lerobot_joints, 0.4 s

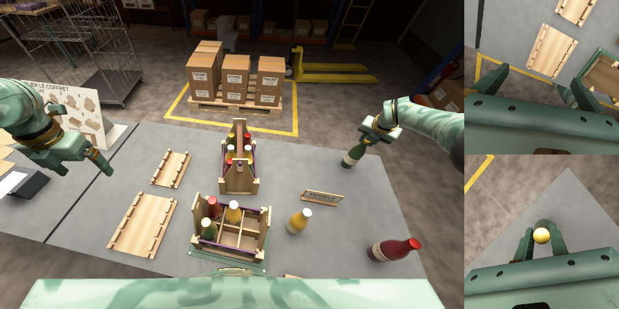R joints 79 40 -113 32 -97 54 -154, 596 -548 166, 28 -25 -93, -67 -75 0, 27. L joints 101 80 -105 120 119 -101 71, 358 381 310, 0 0 -100, 0 -100 0, 110. Torso joints 464. Base. Head 0 52. Camera 106 0 695, 62 0 -78, 0 -100 0
{"right_j1.pos": 78.8, "right_j2.pos": 39.9, "right_j3.pos": -113.2, "right_j4.pos": 32.3, "right_j5.pos": -97.3, "right_j6.pos": 53.9, "right_j7.pos": -154.0, "right_grip.pos": 25, "left_j1.pos": 101.0, "left_j2.pos": 79.6, "left_j3.pos": -104.8, "left_j4.pos": 119.9, "left_j5.pos": 119.3, "left_j6.pos": -100.9, "left_j7.pos": 71.3, "left_grip.pos": 100, "t1.pos": 464.5, "forward.pos": 0.0, "left.pos": 0.0, "turn_left.pos": 0.0, "pan.pos": 0.0, "tilt.pos": 51.6}

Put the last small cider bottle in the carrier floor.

{"right_j1.pos": 91.1, "right_j2.pos": 49.6, "right_j3.pos": -120.0, "right_j4.pos": 56.7, "right_j5.pos": -108.3, "right_j6.pos": 58.1, "right_j7.pos": -139.2, "right_grip.pos": 0, "left_j1.pos": 101.0, "left_j2.pos": 79.7, "left_j3.pos": -104.8, "left_j4.pos": 119.9, "left_j5.pos": 119.3, "left_j6.pos": -100.8, "left_j7.pos": 71.2, "left_grip.pos": 100, "t1.pos": 464.6, "forward.pos": 0.0, "left.pos": 0.0, "turn_left.pos": 0.0, "pan.pos": 0.0, "tilt.pos": 51.6}
